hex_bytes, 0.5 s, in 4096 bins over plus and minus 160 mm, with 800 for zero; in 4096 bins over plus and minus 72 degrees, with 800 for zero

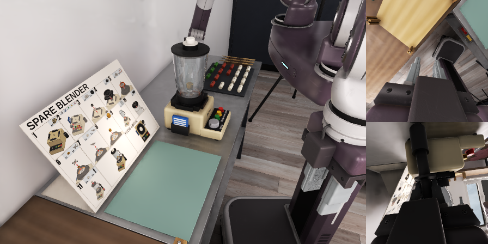R 20 492 967, -16 58 -80, 98 1 -19, 25. L 203 322 260, 0 100 1, -19 -1 98, 32. Base. Camera 632, 0 58 81, 100 1 0

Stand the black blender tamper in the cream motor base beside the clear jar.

7F78027F78027FC7FE950804804800800800800A78800800800
